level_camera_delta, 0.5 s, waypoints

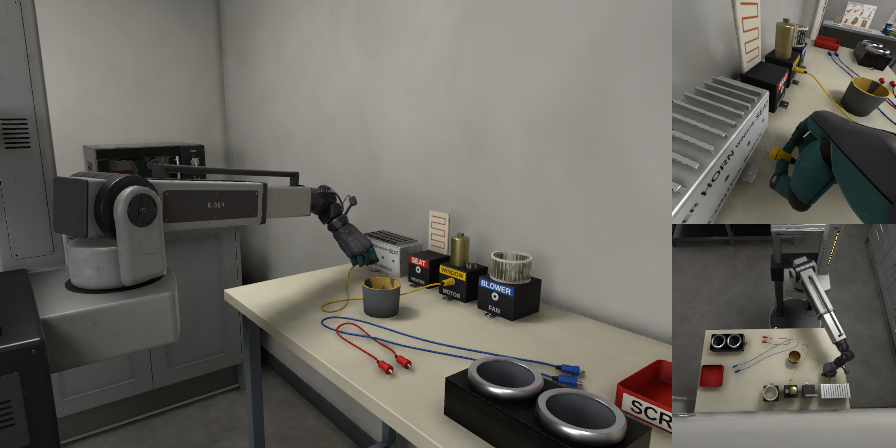R 90 414 1364, 31 88 35, 55 14 -83, 0, tips 18 36 104, 19 59 105, 7 32 70, -8 29 64, -17 31 56. Base. Camera 1297, 0 21 98, 100 1 0

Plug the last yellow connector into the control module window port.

R510497509500500500500t500506496i501492496m500500500r500499500l500499501 B500500500
